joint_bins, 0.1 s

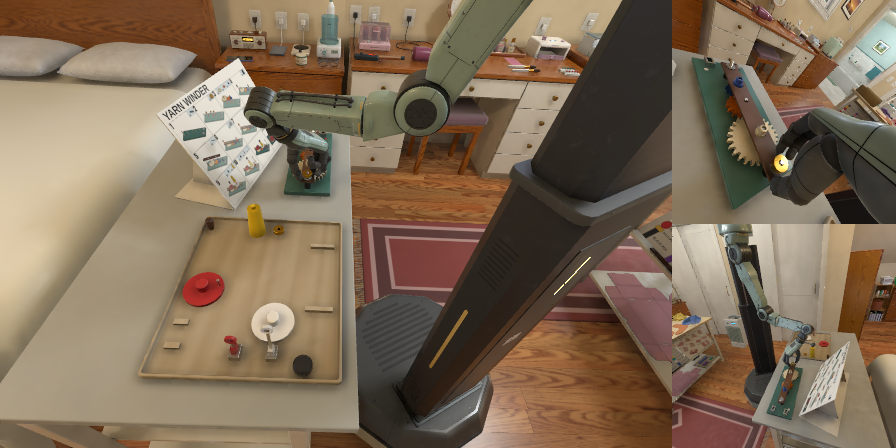R joints -48 14 72 -29 -109 126, 431 232 77, 0 0 -100, 14 -99 0, 37, tips 17 28 148, 32 84 150, 8 85 150, -13 49 74. Torso joints 793. Base. Camera -282 526 630, 62 -35 -70, -45 -89 5

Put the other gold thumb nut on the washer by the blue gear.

128 128 128 128 128 128 81 128 128 128 128 128 128 128 127 128 128 128 128 128 128 128 128
